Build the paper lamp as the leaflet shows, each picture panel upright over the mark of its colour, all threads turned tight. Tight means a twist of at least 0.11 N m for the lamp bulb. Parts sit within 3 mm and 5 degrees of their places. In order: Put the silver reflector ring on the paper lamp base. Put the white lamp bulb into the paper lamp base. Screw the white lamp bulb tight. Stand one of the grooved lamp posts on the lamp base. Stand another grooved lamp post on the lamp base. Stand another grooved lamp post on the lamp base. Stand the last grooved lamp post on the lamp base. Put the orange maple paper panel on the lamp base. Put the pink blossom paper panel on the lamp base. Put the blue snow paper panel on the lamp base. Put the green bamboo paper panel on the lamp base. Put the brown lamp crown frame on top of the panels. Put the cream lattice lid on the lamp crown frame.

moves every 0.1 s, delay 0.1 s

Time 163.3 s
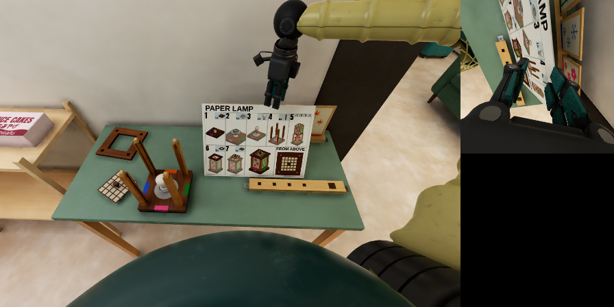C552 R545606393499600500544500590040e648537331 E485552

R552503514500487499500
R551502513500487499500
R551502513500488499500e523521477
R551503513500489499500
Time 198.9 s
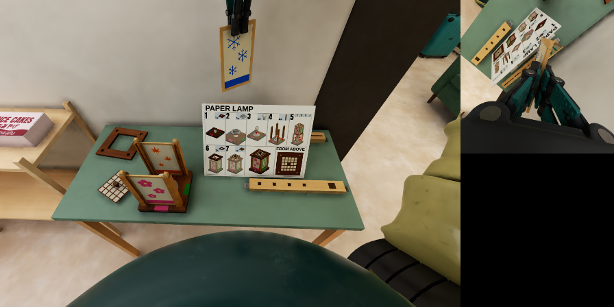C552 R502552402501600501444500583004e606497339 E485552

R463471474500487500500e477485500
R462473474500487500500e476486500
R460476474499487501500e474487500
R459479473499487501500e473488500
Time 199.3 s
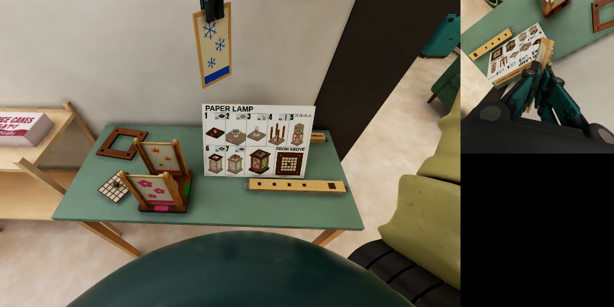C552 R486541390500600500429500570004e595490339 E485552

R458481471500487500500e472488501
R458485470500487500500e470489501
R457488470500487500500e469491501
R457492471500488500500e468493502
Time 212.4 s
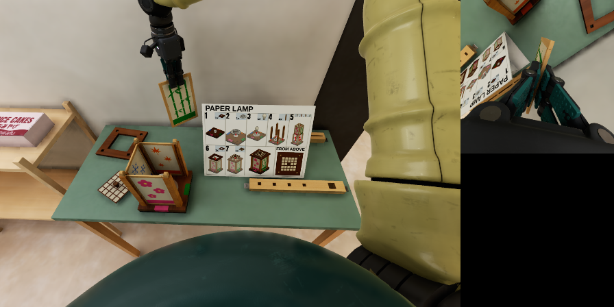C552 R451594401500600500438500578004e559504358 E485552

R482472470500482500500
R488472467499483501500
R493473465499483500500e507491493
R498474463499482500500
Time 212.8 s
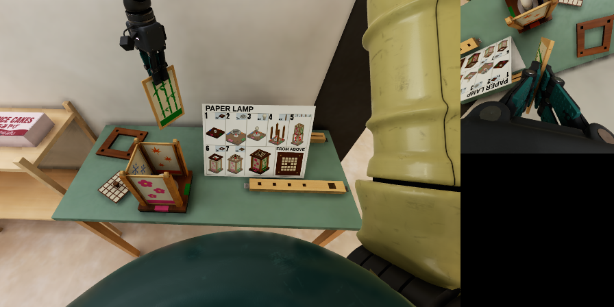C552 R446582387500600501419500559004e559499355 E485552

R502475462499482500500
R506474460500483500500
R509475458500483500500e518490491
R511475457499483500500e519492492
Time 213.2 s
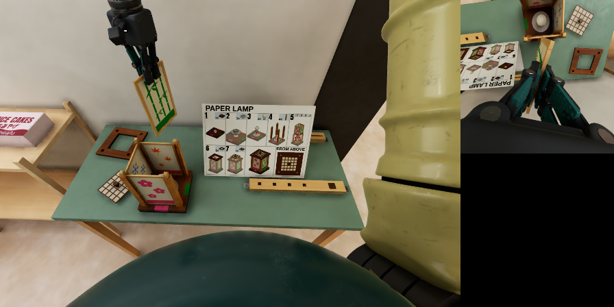C552 R448571370500600501406499535004e566493350 E485552

R511478456499483500500e517492491
R511484454499484500500e516492490
R511493453499486499500e513494493
R509510464499489499500e508501500
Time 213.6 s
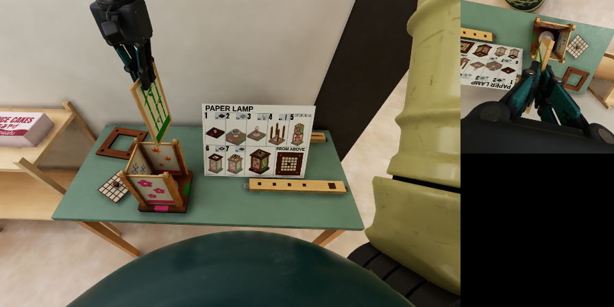C552 R453564350500600501401499512004e573490346 E485552

R506526479499491500500
R502529491
R500521498499498500500
R500511499
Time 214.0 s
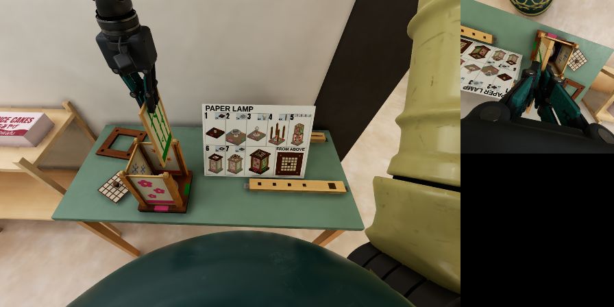C552 R455575344500600500400500503004e573493348 E485552

hold
hold
hold
hold
R499500501
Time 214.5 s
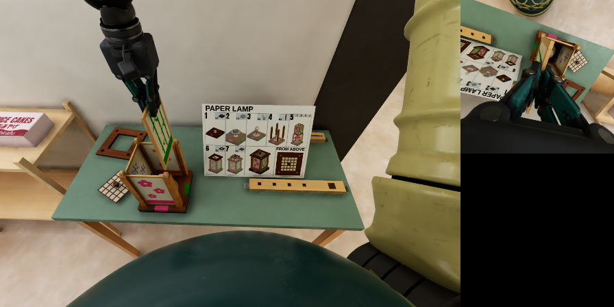C552 R455576344500600500400500503004e573493348 E485552

R499501501
R500504501
R500505500
R500505500
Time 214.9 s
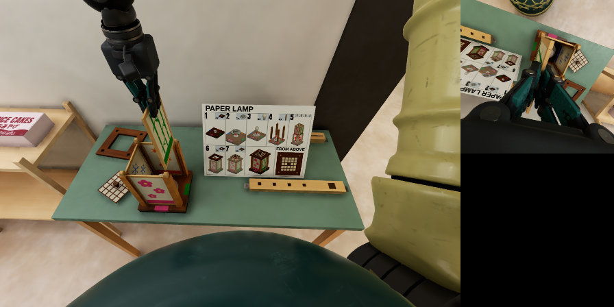C552 R455577345500600500400500503004e573493349 E485552

R500505500
R500506500
R499506500
R499505500
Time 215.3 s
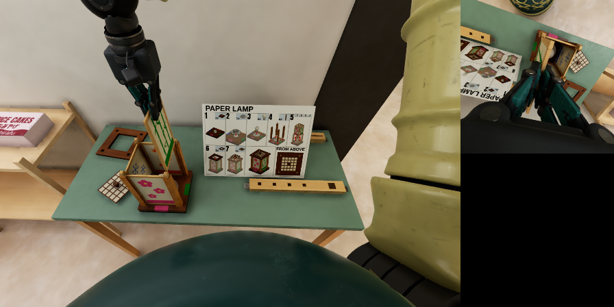C552 R455580345500600500400500503004e572494349 E485552

R500505499
R500506499e499504503
R500506500e499505503
R500505500e499503502
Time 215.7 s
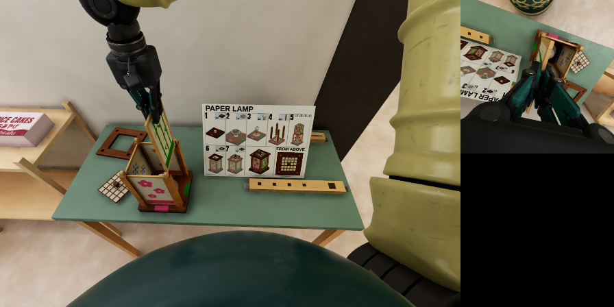C552 R454582345500600500400500503004e572495350 E485552

hold
hold
R500502500
R500512500
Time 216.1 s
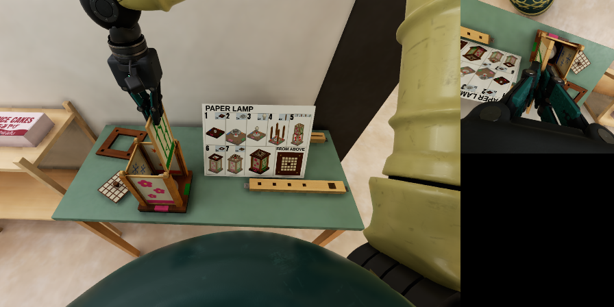C552 R455583345500600500400500503004e572496351 E485552

R500524500
R499533500e492512510
R500538499e491514511
R500541499e490515511
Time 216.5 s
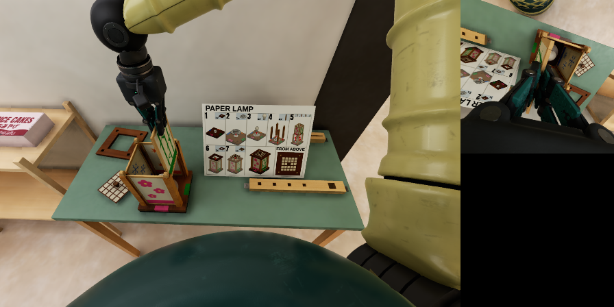C552 R455596345500600500400500503004e569500354 E485552

R500540499e490515511
R500540499e489515511
R500540500e488515511
R500541500e488516511
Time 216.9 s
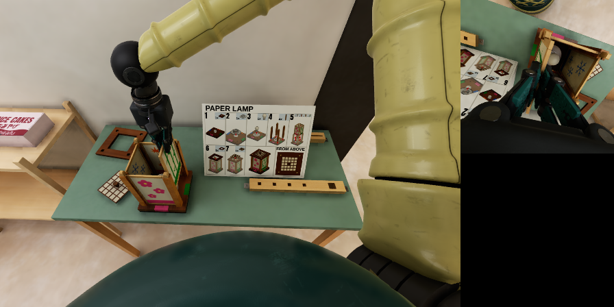C552 R454614345500600500400500503004e564507359 E485552

R500539499e488516510
R500531499e489514508
R500523500e492511506
R500515500e495508504
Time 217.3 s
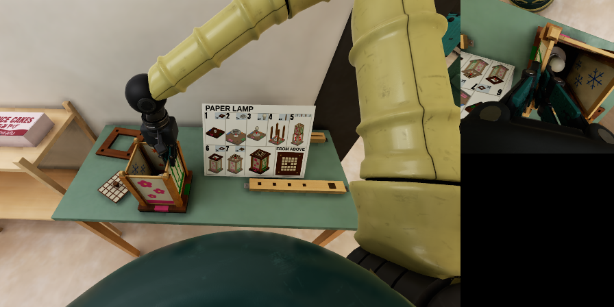C552 R454629345500600500400500503004e559513363 E485552

R501510499
R500505499
R500501500
hold
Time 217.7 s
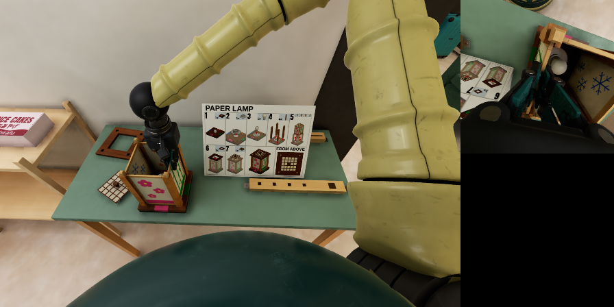C552 R455631345500600501400500503004e558514364 E485552

hold
R500500500500500500528
hold
hold
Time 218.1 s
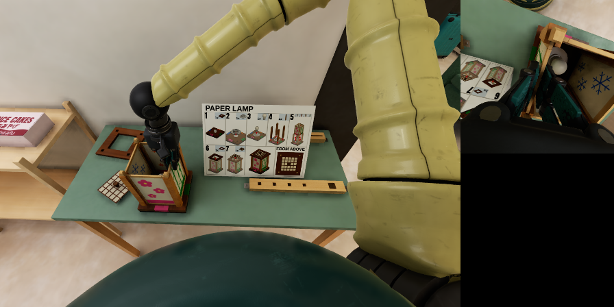C552 R455631345499600500400499503029e558514364 E485552

hold
hold
hold
R499487499500500500528
R498473500
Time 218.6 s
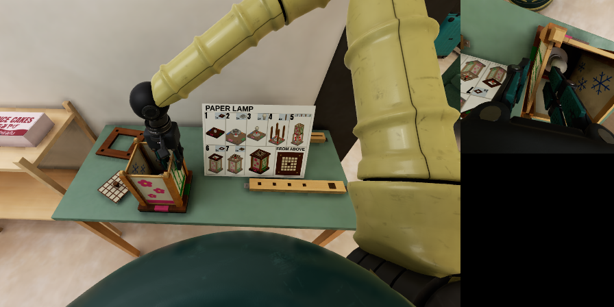C552 R455631345500600500400500503034e559513363 E485552

R495463505500501499500e508486492
R488459512e505489494
R477468522500501500500e493494497
R468480530500502500500e481501501
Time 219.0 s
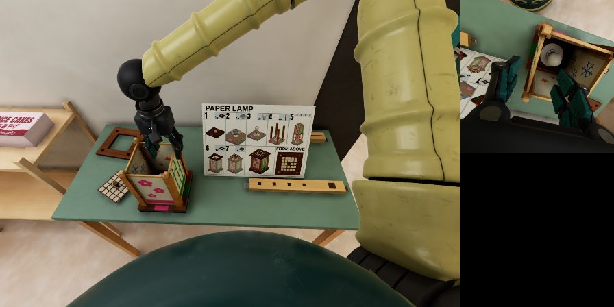C552 R451615348500600500400500504062e559508360 E485552

R464492535e473508505
R462500536500502500500e469513507
R463508536e467517508
R463514535501502500500e465519508
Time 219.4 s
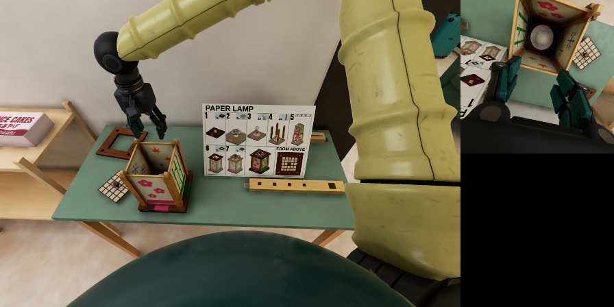C552 R435612363500600500400500507062e547513363 E485552

R465520533501502500500e465522508
R466524531501502501500e466524507
R468529530501502501500e467527506
R470532529501502501500e467530506
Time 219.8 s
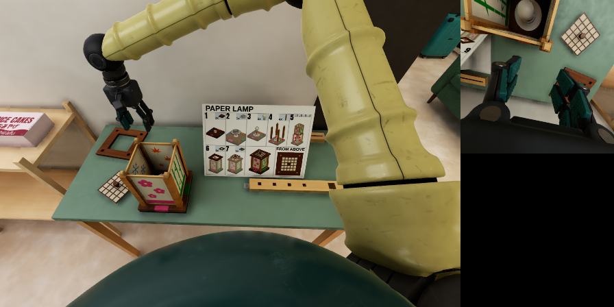C552 R420621377501600499400501510062e531524366 E485552

R472535528501502501500
R473537526501502501500
R474539524501502500500
R475541524501502500500e469536501
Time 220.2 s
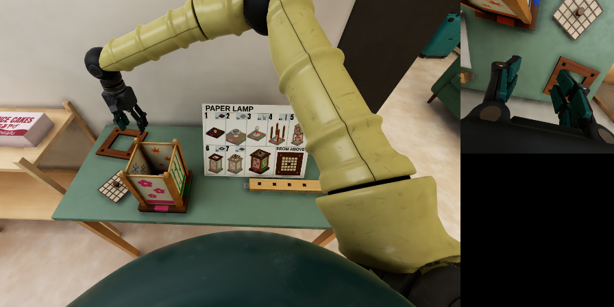C552 R408636389500600499401500513062e517538368 E485552

R476542523502502501500e471539501
R476542523502502501500e471539498
R477542522501502501500e469541496
R477542521501502500500e470543493
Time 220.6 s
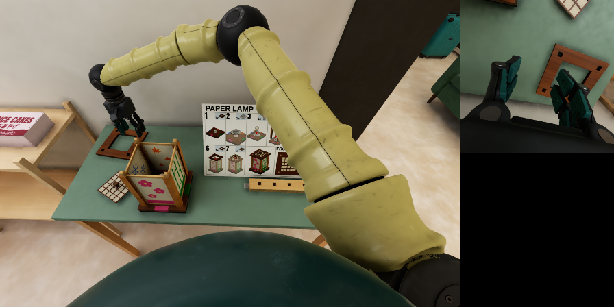C552 R397653399500600499401501516062e504556367 E485552

R480543519e470541491
R483542516501501501500e474538490
R489534510e482531493
R494526505
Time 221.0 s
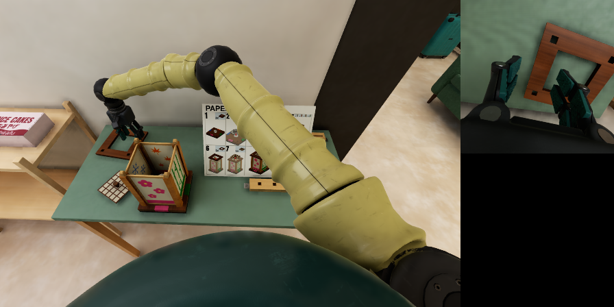C552 R390671407500600498402501518062e493572363 E485552

R498513502
R500504500
R501501499501500500500
hold
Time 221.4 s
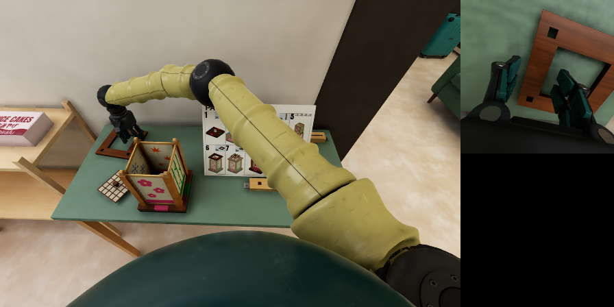C552 R389675408500600499402500518062e492574362 E485552

hold
R499502499
R499504498
R500505498500501500500
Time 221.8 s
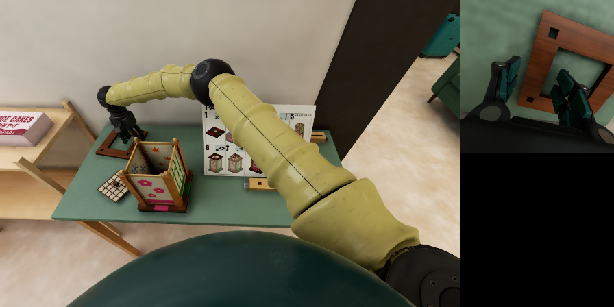C552 R388676407500600500402500518062e491575362 E485552

R500505498
R500505498
R500506498
R500506499
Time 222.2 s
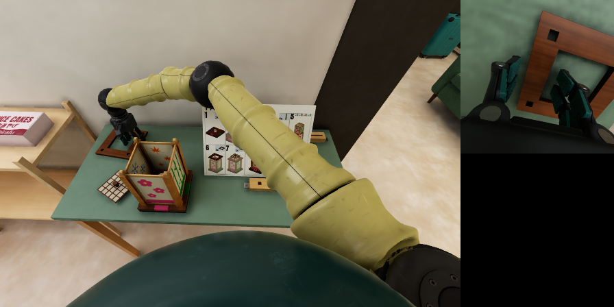C552 R388678407500600500402500519062e491576362 E485552

R500505500
R500504500501500500500
R500502500
hold
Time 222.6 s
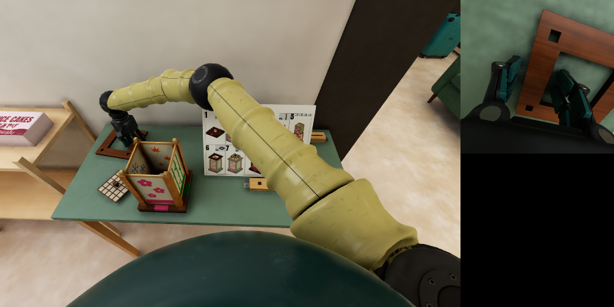C552 R388680406500600500402500519062e491577362 E485552

hold
R500500500500500500460
R500500500500500500460
R500500500500500500460
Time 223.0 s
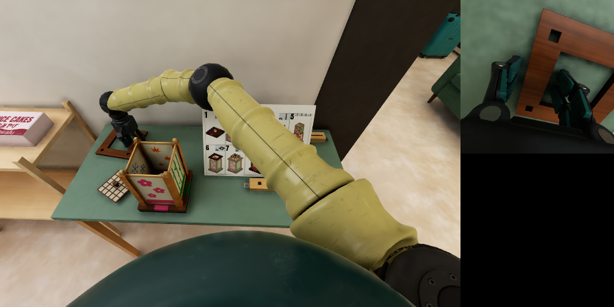C552 R388680407500600500402500519048e491577362 E485552

R500499500500500500460
R500499500500500500490
R500500500500500500490
R500500500500500500490
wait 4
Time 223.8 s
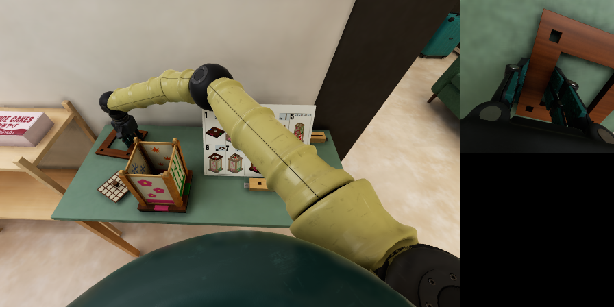C552 R388680407500600500402500519037e491577362 E485552

R500486500
R500471500
R500455500500499500500e509472504
R501448498e511470505
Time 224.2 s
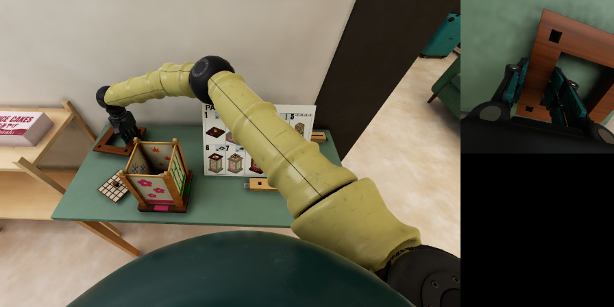C552 R389670407500600501402500518037e493570363 E485552

R502444498500498500500e512465504
R504445497e513465503
R507445493499499500500
R512447488499498500500
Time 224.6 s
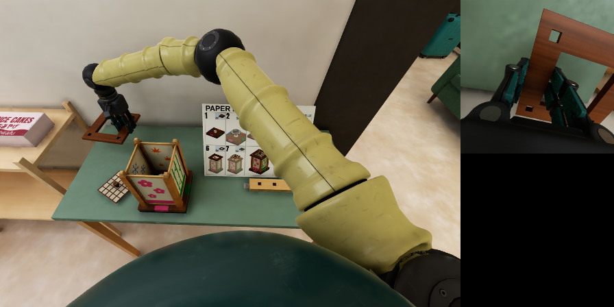C552 R390647405500600501401500516037e499554364 E485552

R519450483
R524455478499498500500e533461504
R528460474499498500500e537464504
R531465471499498500500e539466503
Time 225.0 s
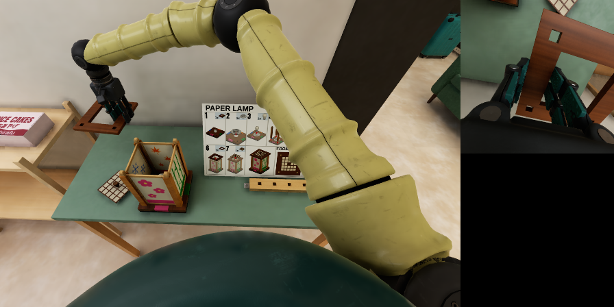C552 R400627396500600501401500513037e512536365 E485552

R534470468499498500500
R536474466499498500500
R537477464499498500500e540471498
R538480464499498499500e540475497
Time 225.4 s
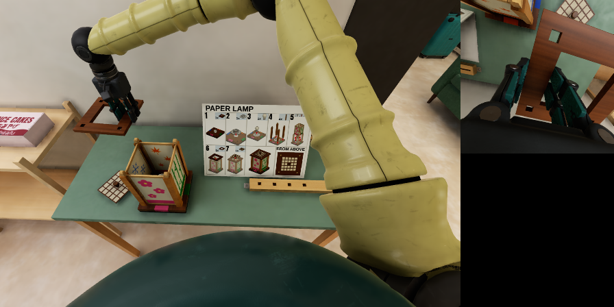C552 R415616382500600502400500510037e529522365 E485552

R539483463499498499500e539477496
R539486463e539479495
R540490462499498500500
R541494462
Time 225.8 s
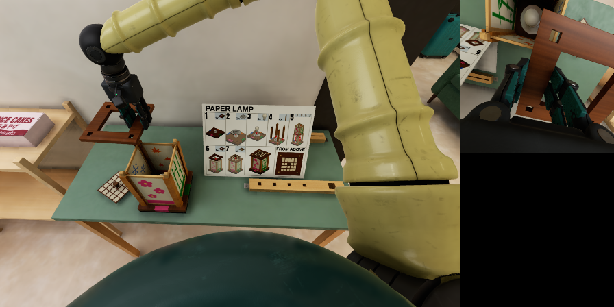C552 R432610366500600502400500507037e546512362 E485552

R541498462499498500500e536487493
R540502462e533491494
R538507464499499499500e529494495
R534511468499499499500
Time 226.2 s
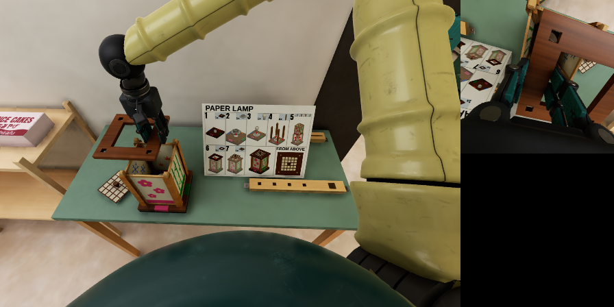C552 R449611350500600502400500504037e560506359 E485552

R522517479
R510518490
R503512497
R500504499
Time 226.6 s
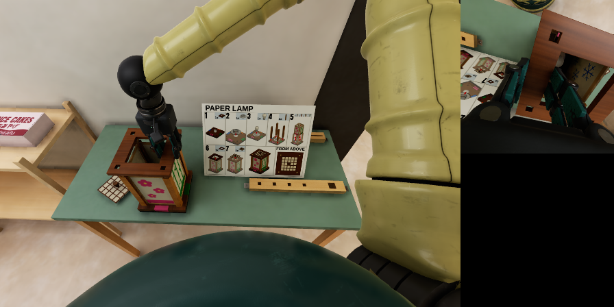C552 R456617344501600501400501504037e563507359 E485552

hold
hold
R499500500
R499502500
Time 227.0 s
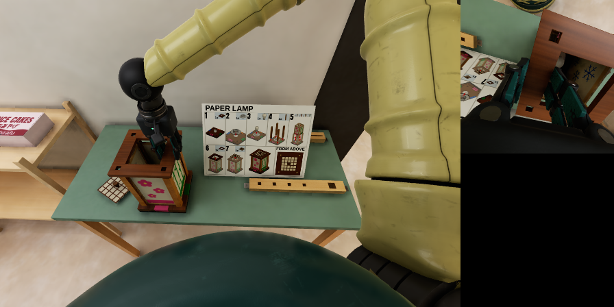C552 R456617344501600501400501504037e562507359 E485552

R499504500
R500505500500499501500
R500505500
R500505500
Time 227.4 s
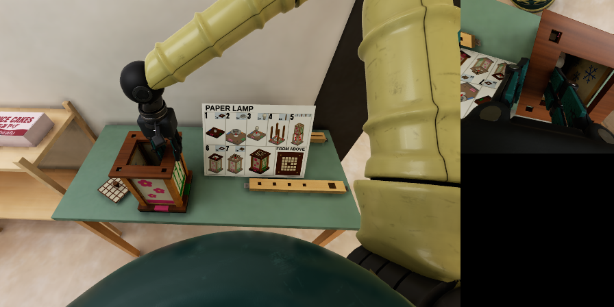C552 R456620345501600501400501503037e562508360 E485552

R500505500
R499505499e498505503
R499505499
R500505500
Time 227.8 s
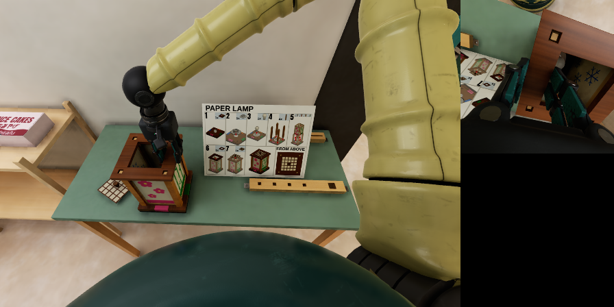C552 R455622344501600501400501503037e561510361 E485552

R500505500
R500504500
hold
hold
